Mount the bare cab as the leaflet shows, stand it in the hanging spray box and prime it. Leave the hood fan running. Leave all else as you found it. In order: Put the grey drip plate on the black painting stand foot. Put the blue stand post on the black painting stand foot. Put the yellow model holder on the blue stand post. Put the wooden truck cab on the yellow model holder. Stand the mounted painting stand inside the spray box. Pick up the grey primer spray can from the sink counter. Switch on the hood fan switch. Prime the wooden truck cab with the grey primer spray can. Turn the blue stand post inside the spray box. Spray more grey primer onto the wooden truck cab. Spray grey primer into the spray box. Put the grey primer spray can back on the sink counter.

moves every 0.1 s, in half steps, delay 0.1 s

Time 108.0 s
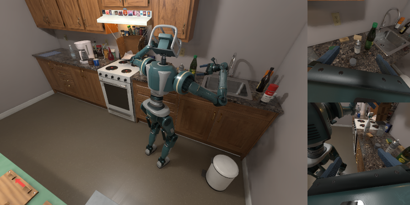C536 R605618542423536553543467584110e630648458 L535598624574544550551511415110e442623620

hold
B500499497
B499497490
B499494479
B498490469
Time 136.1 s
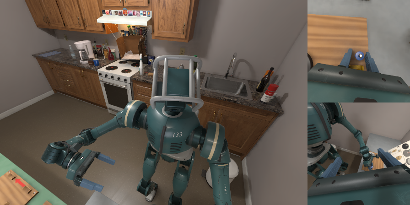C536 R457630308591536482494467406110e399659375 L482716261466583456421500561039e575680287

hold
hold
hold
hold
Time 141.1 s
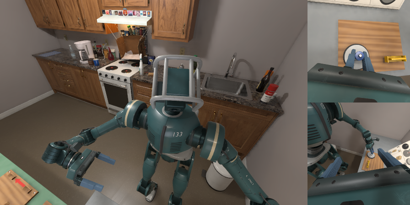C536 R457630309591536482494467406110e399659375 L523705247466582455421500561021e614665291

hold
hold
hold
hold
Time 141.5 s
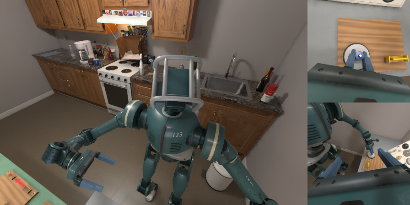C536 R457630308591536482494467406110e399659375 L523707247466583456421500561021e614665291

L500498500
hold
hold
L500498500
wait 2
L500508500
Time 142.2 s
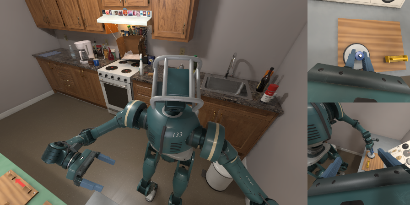C536 R457630308591536482494467406110e399659375 L523707247466583456421500561021e614665291

L500518500e502498501
L500524500
L500526500
L500528500
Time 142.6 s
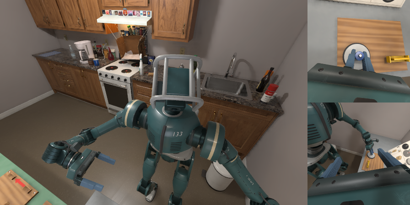C536 R457630309591536482494467406110e399659375 L523708247465582455421500561021e615665292

L500526500
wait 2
L500510500
L500496500
L500492500
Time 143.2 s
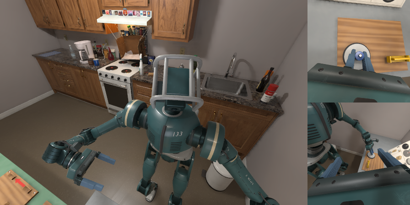C536 R457630309591536482494467406110e399659375 L523708247466583455421500561021e614665291

hold
hold
hold
L500504500
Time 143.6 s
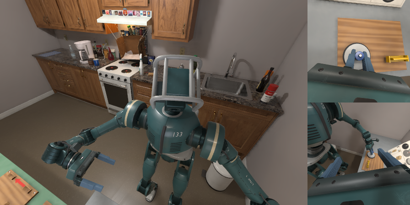C536 R457630308591536482494467406110e399659375 L523707247466583456421500561021e614664291

L500508500500500500521
hold
hold
hold
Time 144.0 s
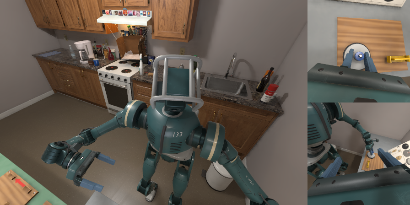C536 R457630308591536482494467406110e399659375 L523708247466583456421500561036e614665291

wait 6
L500502500
hold
hold
hold
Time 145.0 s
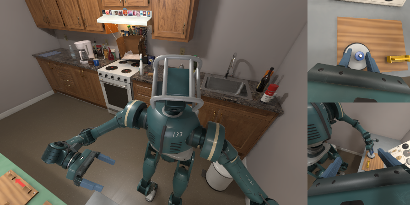C536 R457630308591536482494467406110e399659375 L523709247466583456421500561042e614665292

R505498496503508502500 L500478500
R510498492508516502500 L499454502499502502503
R516496489511524505500 L501434505497506505500
R521496485514530504500 L499428509495510509500
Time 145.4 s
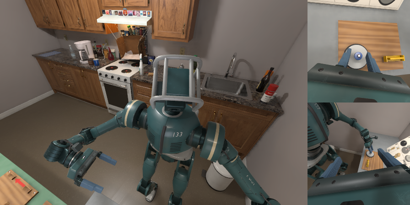C536 R459629307588539474485472405110e398658377 L523700248464582455422499562045e616662291

R524494484516534505500 L494434510496512507500
R521494485516534505500 L485440509497514505507
R519494484516534505500 L475430510498520503500
R521494485517534506500 L467412512495526504504
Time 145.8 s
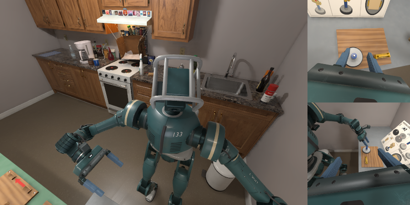C536 R463628304580545460465481408110e397654378 L521688250456579457428498569052e617658290

R521494485517534506500 L463400515495530504500
R521494485516534505500 L465400516495530504504
R518494485516534505500 L465400516497528505500
R518494485516536505500 L465402516497528505505
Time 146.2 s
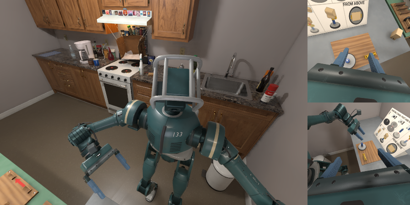C536 R468627300566554448444490418110e395647375 L513667253446576465444498583060e613653284

R520500486516534505500 L467406515497528505500
R521506485517534506500 L469410516497528505504
R520514482517534506500 L475418518495530504500
R521524480516536505500 L482430517495530504504
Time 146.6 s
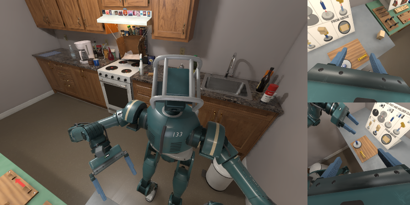C536 R472628297550564441425496434110e396639367 L506647257436573476463498593069e605648278

R521534480514536504500 L490442520497528505500
R521542478513534501500 L496452521498526508505
R523550474512536500500 L501462522496518518500
R524560472509538501500 L507472519496510530505
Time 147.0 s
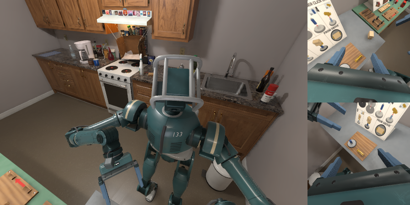C536 R476636293533571438411501455110e400635357 L505635261429569487482500598078e601644275

R525570471508538502500 L515486521496506537500e567526543
R525578471506536501497 L521494522496506537505
R524590468507538500500 L529506525496506537500
R524594468507538500500 L534514525497506536505
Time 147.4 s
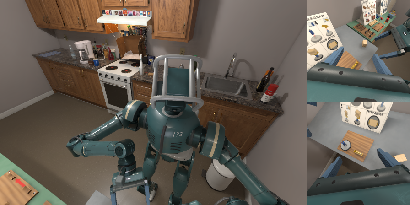C536 R482651286514575435402502481107e407638346 L508632265413548488487500599088e614648283

R522582471506532501500 L533518523497506531500e586492581
R519570476504526500500 L530516520498506527500e579466574
R515564479504524500500 L526516518499504525505e564454567
R514556481504522500500 L524514515499504521500e542478554
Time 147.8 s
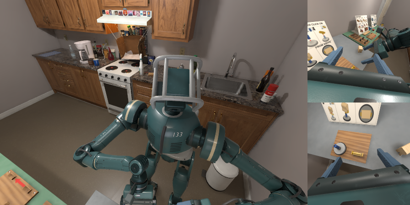C536 R486668280499578437400502504107e417646338 L515635270404528491491500600097e632647299

R515550483503518499500 L520512513498504518500e520528545
R514548485503516499500 L520512513498502518500
R512548484504518500500e527510483 L522512511498502518500
R517562480504524500500e536494472 L523512512498502518500
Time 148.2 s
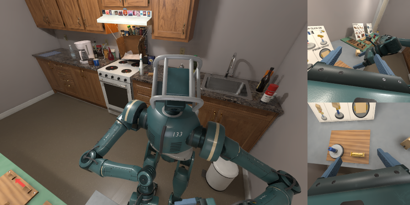C536 R489679276491580440402502518107e424651334 L520638273401514493492500600098e637650310

R523582474504530500500e549494466 L523512509498502518503
R523582474504530500500e552498469 L516510508499502513500
R517564480504524500500e544504478
R509536489503514499500
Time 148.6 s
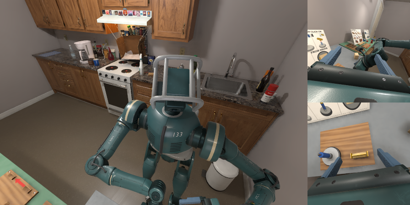C536 R493695271478581446407500538107e433651328 L524640275400503494494500600101e634667320

hold
R500502500
hold
hold
R498514496502500501495
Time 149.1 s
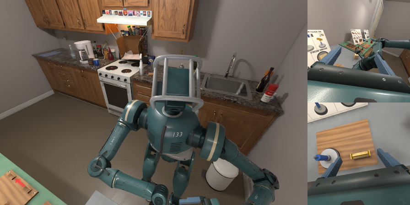C536 R494698270477582448409500541107e437652326 L524640275400503494494500600101e634667320

R496528491502500501489
R494544487
R494550487500502500496
R495548492
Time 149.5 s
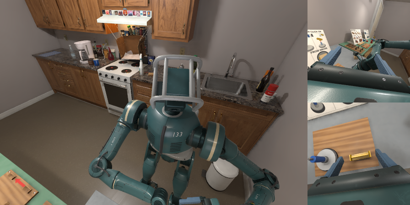C536 R493705268476582449409499542093e438655327 L524640275400503494494500600101e634667320

R500536496
R501528498
R500518500
R499510502
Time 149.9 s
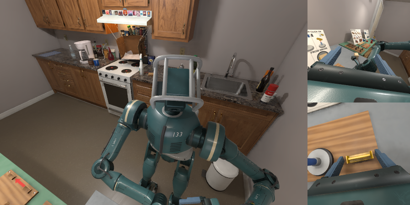C536 R493712267475582449409499542093e439658328 L524640275400503494494500600101e634667320

hold
R500500500
R500498500501500498460
R500498500500500500460
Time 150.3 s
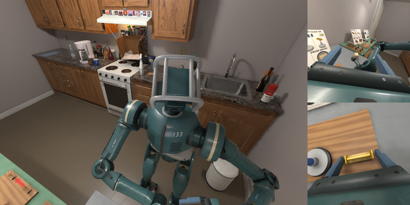C536 R493713267476582449409500542093e438658328 L524640275400503494494500600101e634667320

R500500500500500500460
R500500500500500500460
R500500500500500500460
R500500500500500500490
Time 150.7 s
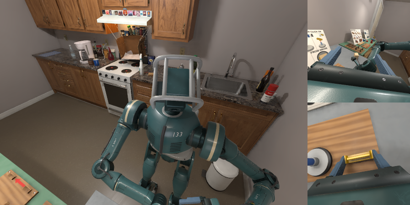C536 R493713267476582449409500542075e438658328 L524640275400503494494500600101e634667320

R500500500500500500490
R500500500500500500490
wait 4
R500478500
R501452498
R501426498
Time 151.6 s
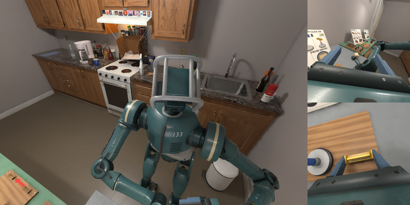C536 R493710267476582449409500542075e438658328 L524640275400503494494500600101e634667320

R504412498500498500500
R511422493500490500500
R522442487500482500500
R534468483500472500500
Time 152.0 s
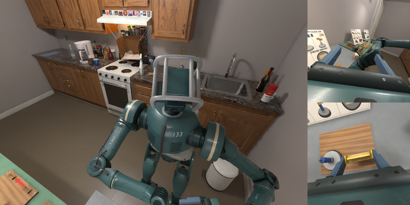C536 R494694266478582448407500538075e437650326 L524640275400503494494500600101e634667320

R541486478500464500500
R544498478500462500500
R544500478500462500500
R546500479500462500500
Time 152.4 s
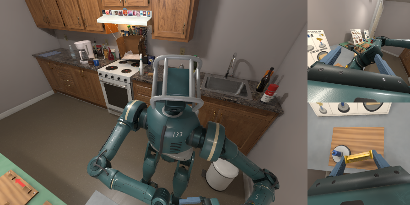C536 R503691262492583444401499513075e438647324 L524640275400503494494500600101e634667320

R546500479500462500500
R547500480499462497500
R546500479499462497500
R546500479500462500500
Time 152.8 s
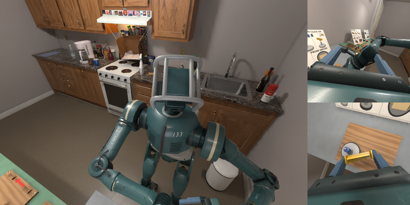C536 R513691258508583444401500485075e441646323 L524640275400503494494500600101e634667320

R545500480500464500500
R535500484500470500500 L502500501
R525498490500478500500
R513498494500488500500
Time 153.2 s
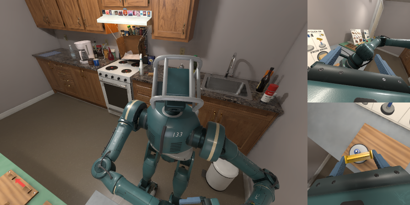C536 R522691254522583448408499460075e445645321 L524640275400503494494500600101e634667320

hold
hold
hold
R510504483499500497500
R522506469498500496500
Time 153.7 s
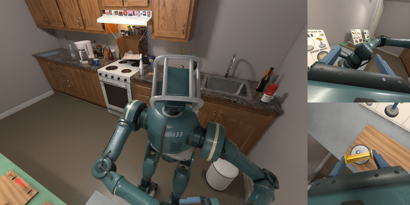C536 R523691253523583449409500459075e446645321 L524640275400503494494500600101e634667320

R518504474
hold
hold
hold
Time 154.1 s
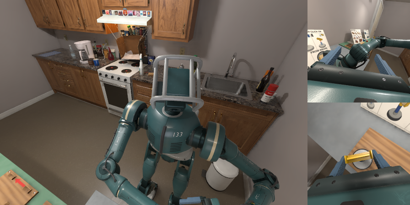C536 R526691249524582448409501459075e450646320 L524640275400503494494500600101e634667320

hold
R500502500
hold
R500502500
hold
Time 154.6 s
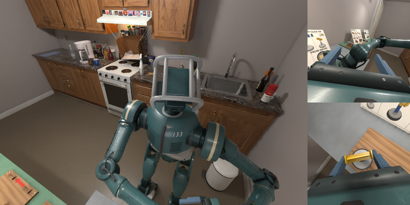C536 R525692249524582448409501459075e449646320 L524640275400503494494500600101e634667320

hold
R499500502
R498500503
hold
hold
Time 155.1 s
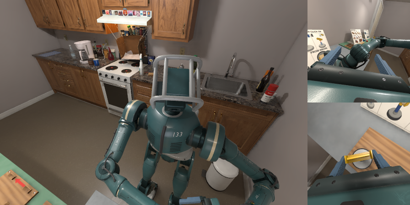C536 R525692249524582448409501458075e449646320 L524640275400503494494500600101e634667320

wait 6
R500502500
hold
R499506502
R499508502
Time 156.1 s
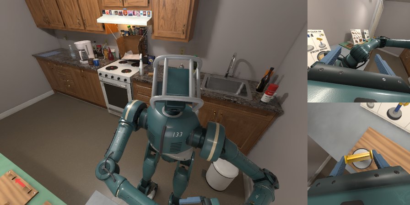C536 R525692249524582448409501459075e449646320 L524640275400503494494500600101e634667320

R500508500
R500508500
hold
hold
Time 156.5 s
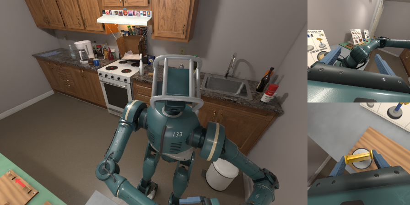C536 R525693249524581447409501459075e449647320 L524640275400503494494500600101e634667320

hold
R500514500
R500522500
R500530500
R500534500
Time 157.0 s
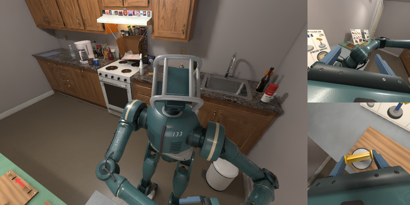C536 R525694249525581447409500459075e449647320 L524640275400503494494500600101e634667320

R500532500
R500526500504500500500
hold
hold
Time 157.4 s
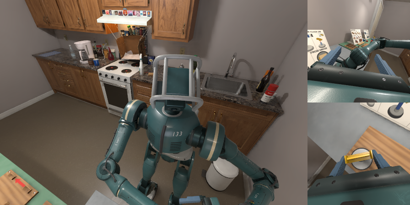C536 R525695249525581447409501459075e449648321 L524640275400503494494500600101e634667321

R500510500
R500496500
R500494500
R502492501
hold
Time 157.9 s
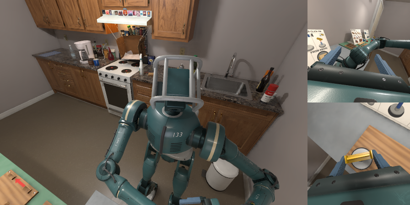C536 R525695249525582448409501459075e449648320 L524640275400503494494500600101e634667320

R500496500
hold
hold
R500504500
R500508500500500500521
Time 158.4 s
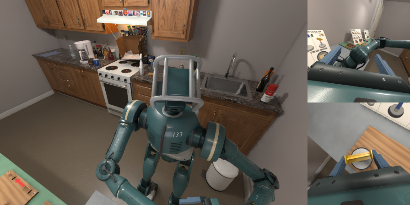C536 R525695249525582448409501459075e449647320 L524640275400503494494500600101e634667320

hold
hold
hold
hold
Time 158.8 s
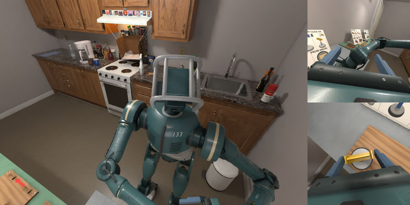C536 R525695249525582448409501459096e449648320 L524640275400503494494500600101e634667320

hold
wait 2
R500480500
R497460501e491470495
R481448505e478468498
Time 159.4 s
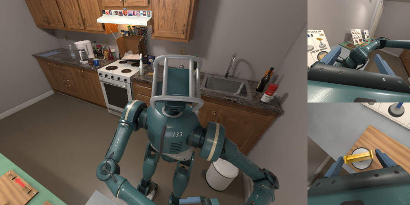C536 R525694249525582448409501459096e449647320 L524640275400503494494500600101e634667320

R460456511e461478507
R436478520500496500500e433490522
R414500525500490500500
R405514529500488500500
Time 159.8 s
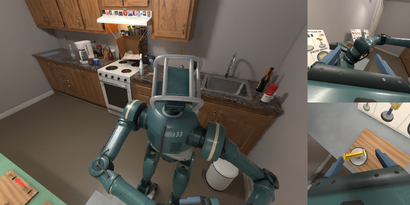C536 R517686251525582448409501458096e441642322 L524640275400503494494500600101e634667321

R405516529500488500500
R405514529502488501500
R405514529502490501500
R405514529502494501500
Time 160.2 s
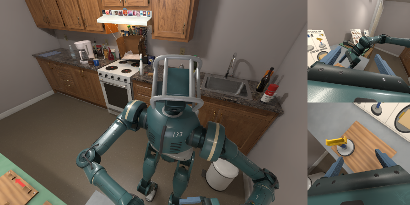C536 R497688257529582450413501450096e422644332 L524640275400503494494500600101e634667321

R403516528500496500497
R403514528
R403514528502500501500
R403514528502504501500
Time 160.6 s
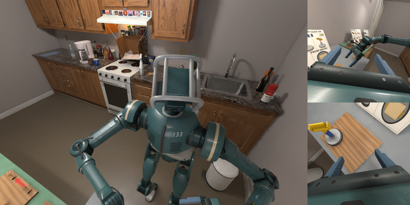C536 R476691263531582451415500447093e408644346 L524640275400503494494500600101e634667321

R404514526500506500500e459492564
R403514528500508500500
R403514528502512501500
R402514527502514501500
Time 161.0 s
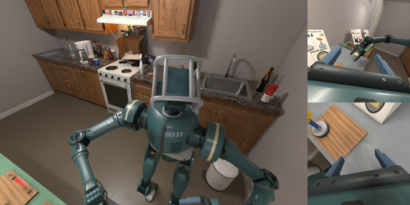C536 R456694269529582450413500450093e399643360 L524640275400503494494500600101e634667320

R400514526500516500500
R400514526500518500500
R404514526502520501500
R421512522502520501500
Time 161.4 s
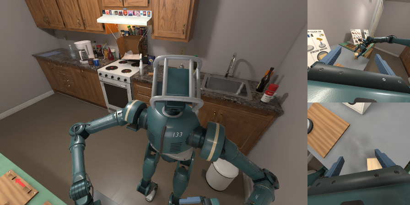C536 R435697275523582448408500461093e394643373 L524640275400503494494500600101e634667320

R442508514499518502500
R470504507499512502500
hold
R500500500
